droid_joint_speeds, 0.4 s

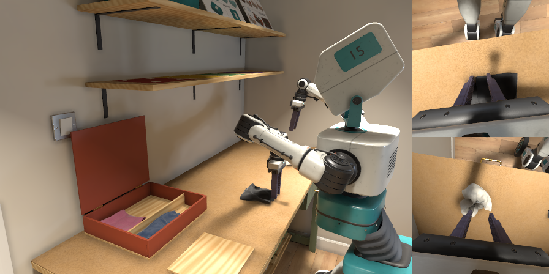R joints 111 65 -82 67 89 -108 -7, 497 -518 221, 18 2 -98, -16 99 0, 50. L joints 109 0 -109 96 108 -70 100, 365 -63 14, 0 0 -100, -17 99 0, 37. Torso joints 254. Base. Camera -179 1092 596, 62 -75 -25, -77 -63 -1

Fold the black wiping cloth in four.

[0.00, 0.00, 0.00, 0.00, 0.00, 0.00, 0.00, 0.61, 0.00, 0.02, 0.00, 0.03, -0.01, 0.01, 0.00, 0.74, 0.000, 0.000, 0.000, 0.000]
